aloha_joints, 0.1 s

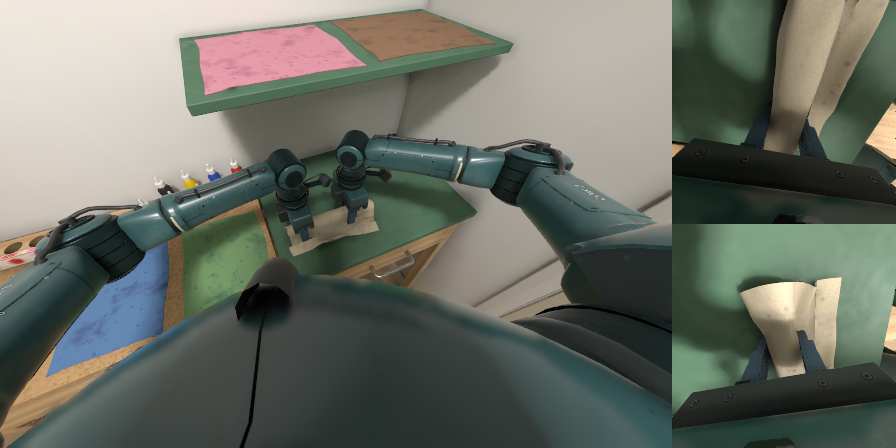R joints 66 33 -82 91 71 -84 -43, 475 -135 815, 0 2 -100, -98 -18 0, 38. L joints 64 12 -81 84 65 -89 -10, 447 -4 814, 0 -2 -100, -98 -17 0, 36. Torso joints 390. Base. Head -13 54. Camera 100 -16 1308, 57 -13 -81, -22 -97 0
[1.110, 0.216, -1.417, 1.467, 1.126, -1.546, -0.180, 0.32, 1.156, 0.573, -1.440, 1.583, 1.235, -1.462, -0.750, 0.34, 0.390, 0.000, 0.000, 0.000, -0.226, 0.945]

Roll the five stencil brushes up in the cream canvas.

[1.114, 0.214, -1.413, 1.464, 1.135, -1.555, -0.182, 0.30, 1.160, 0.574, -1.438, 1.586, 1.237, -1.467, -0.748, 0.32, 0.390, 0.000, 0.000, 0.000, -0.226, 0.945]
